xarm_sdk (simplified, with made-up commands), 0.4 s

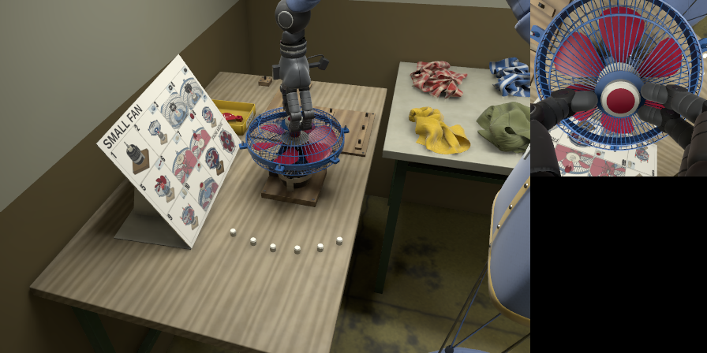R 663 -110 198, -1 1 -100, -59 81 2, 50, tips 0 -37 161, 15 35 163, -15 36 163. Base. Camera 316 779 782, 35 -70 -62, -91 -41 -4
arm.set_servo_cartesian([663.4, -110.0, 198.2, 178.9, -0.1, -144.0])
arm.set_gripper_position(279)
arm.move_thumb(0.0, -36.9, 160.6)
arm.move_index(15.2, 35.4, 162.7)
arm.move_middle(-15.2, 35.9, 162.6)
base.move(0.0, 0.0, 0.0)

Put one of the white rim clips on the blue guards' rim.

arm.set_servo_cartesian([662.3, -109.9, 240.4, 179.0, -0.1, -144.0])
arm.set_gripper_position(291)
arm.move_thumb(0.0, -37.7, 161.1)
arm.move_index(15.2, 37.2, 163.1)
arm.move_middle(-15.2, 36.6, 163.3)
base.move(0.0, 0.1, 0.0)
